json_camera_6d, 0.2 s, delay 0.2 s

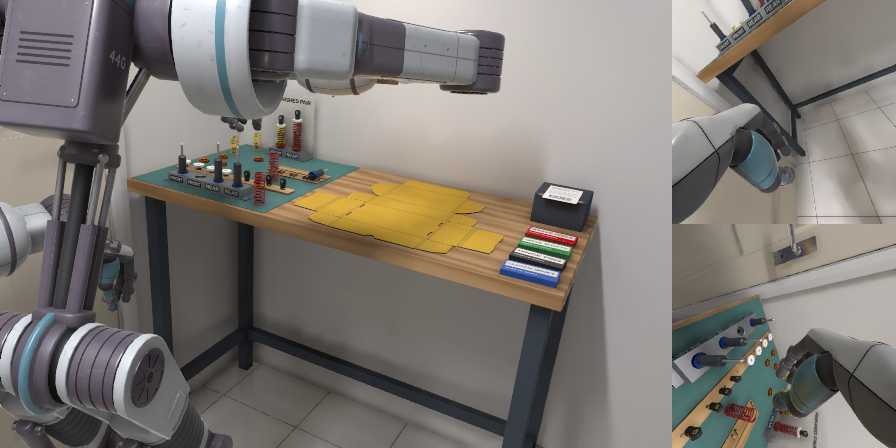R -221 -254 1471, 24 47 85, -92 -18 35, 24, tips 21 36 154, 34 80 155, 9 81 155. L -478 163 1278, -6 93 37, -19 35 -92, 20, tips 22 -38 153, 30 -78 154, 6 -78 154. Base. Camera 1333, 6 -93 -36
{"right": {"position": [-0.221, -0.254, 1.471], "rotation": [-0.316, 0.865, -0.390, -0.919, -0.177, 0.352], "gripper": 0.024, "thumb": [0.021, 0.036, 0.154], "index": [0.034, 0.080, 0.155], "middle": [0.009, 0.081, 0.155]}, "left": {"position": [-0.478, 0.163, 1.278], "rotation": [0.981, 0.122, -0.153, -0.187, 0.350, -0.918], "gripper": 0.020, "thumb": [0.022, -0.038, 0.153], "index": [0.030, -0.078, 0.154], "middle": [0.006, -0.078, 0.154]}, "base": [0.000, 0.000, 0.000]}

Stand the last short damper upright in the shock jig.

{"right": {"position": [-0.136, -0.260, 1.531], "rotation": [-0.409, 0.667, -0.622, -0.902, -0.191, 0.388], "gripper": 0.025, "thumb": [0.021, 0.035, 0.154], "index": [0.034, 0.080, 0.155], "middle": [0.009, 0.081, 0.155]}, "left": {"position": [-0.478, 0.163, 1.278], "rotation": [0.981, 0.123, -0.153, -0.187, 0.349, -0.918], "gripper": 0.020, "thumb": [0.022, -0.038, 0.153], "index": [0.030, -0.078, 0.155], "middle": [0.006, -0.079, 0.154]}, "base": [0.000, 0.000, 0.000]}
